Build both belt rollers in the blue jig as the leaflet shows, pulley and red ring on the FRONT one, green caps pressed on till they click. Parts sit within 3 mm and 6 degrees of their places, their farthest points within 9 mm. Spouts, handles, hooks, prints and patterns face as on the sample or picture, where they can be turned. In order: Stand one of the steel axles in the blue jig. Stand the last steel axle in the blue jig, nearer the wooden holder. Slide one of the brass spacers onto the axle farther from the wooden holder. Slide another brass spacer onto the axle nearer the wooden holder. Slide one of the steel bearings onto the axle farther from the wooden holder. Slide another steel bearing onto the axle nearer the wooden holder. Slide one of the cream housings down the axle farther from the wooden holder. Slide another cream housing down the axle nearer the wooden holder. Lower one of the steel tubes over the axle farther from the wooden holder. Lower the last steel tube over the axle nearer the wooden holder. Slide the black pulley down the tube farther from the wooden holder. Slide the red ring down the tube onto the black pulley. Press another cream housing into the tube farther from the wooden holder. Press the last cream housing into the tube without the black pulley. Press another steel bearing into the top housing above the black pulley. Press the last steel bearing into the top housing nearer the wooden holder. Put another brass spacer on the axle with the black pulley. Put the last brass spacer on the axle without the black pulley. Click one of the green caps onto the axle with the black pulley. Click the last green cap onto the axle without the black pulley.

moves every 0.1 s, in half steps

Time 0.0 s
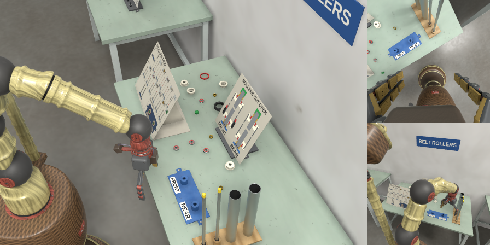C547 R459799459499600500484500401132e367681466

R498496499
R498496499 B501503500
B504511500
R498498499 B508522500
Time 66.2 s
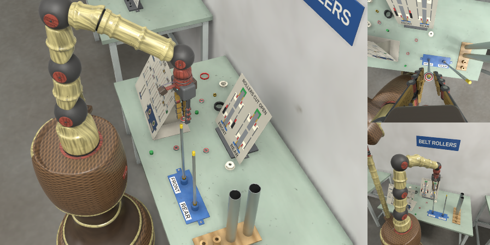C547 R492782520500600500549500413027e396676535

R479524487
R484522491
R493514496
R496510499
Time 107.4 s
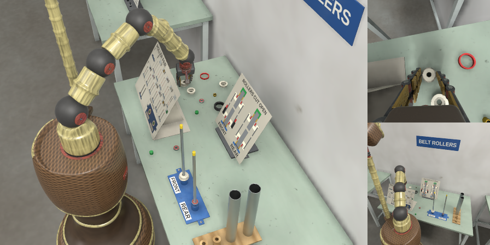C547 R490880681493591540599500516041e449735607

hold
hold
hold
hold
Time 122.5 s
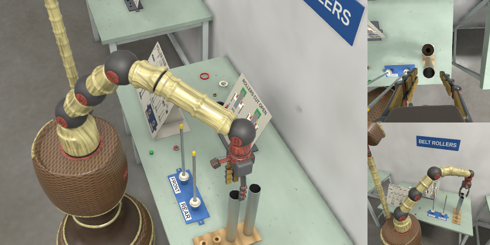C547 R535798449500600500533499406064e445704501

R496548501
R498570501
R498582501
R498576501500500500484
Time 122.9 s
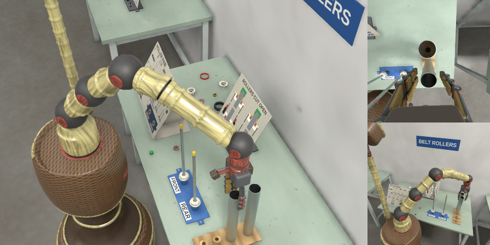C547 R535813449500600500533500406064e448707499

R497556503
R497532503
R497510503
hold
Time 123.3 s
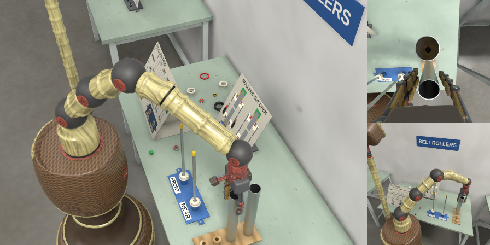C547 R535820449500600500533500406056e450710498

hold
R499496502500500500475
hold
hold
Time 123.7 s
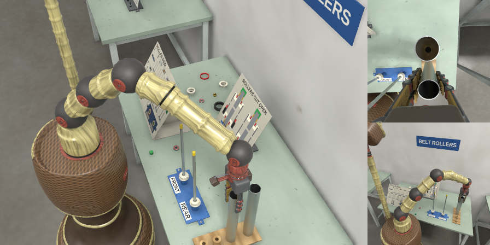C547 R535820449500600500533500406041e450710498

hold
hold
hold
hold
hold
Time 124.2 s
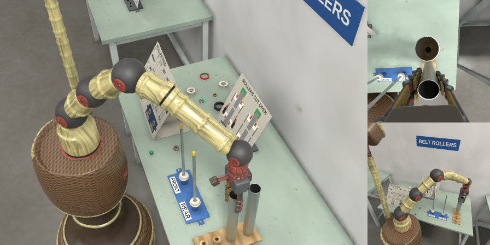C547 R535820449500600500533500406041e450710498

R497484503
R497468503
R499436502
R498410501
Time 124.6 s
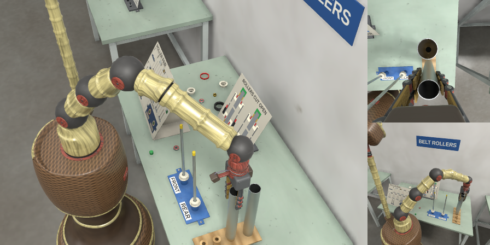C547 R535812449500600500533500406041e449708499

R496390507
R493386517
R490386526
R487392536
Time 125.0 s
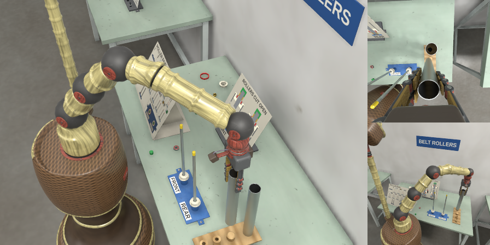C547 R534789453500600500533500406041e443702503

R485394541
R482396545
R479396548
R478398552
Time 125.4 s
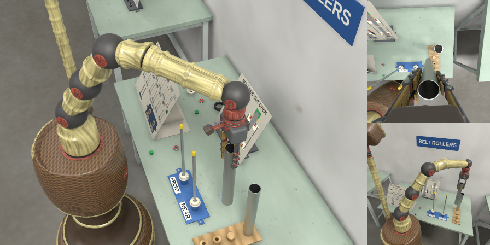C547 R530768462500600500533500406041e436695509

R477402556
R477402556
R477402556
R475402553
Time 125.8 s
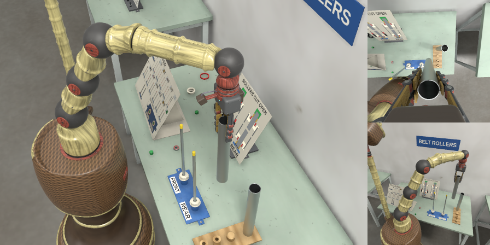C547 R525748474500600500533500406041e430690515

R473402552
R470402551
R461406553
R454410555
